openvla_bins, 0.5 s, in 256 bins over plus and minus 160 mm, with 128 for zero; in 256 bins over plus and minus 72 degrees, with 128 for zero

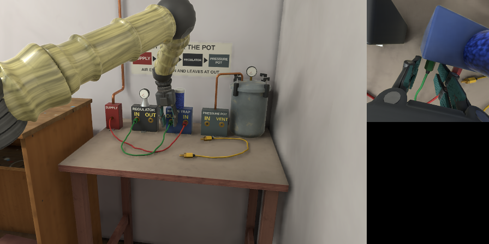R -65 -2 1360, 12 93 35, 98 -6 -18, 42. Base. Camera 487, 2 -95 -31

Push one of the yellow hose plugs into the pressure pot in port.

159 100 97 129 96 119 96 128 128 128
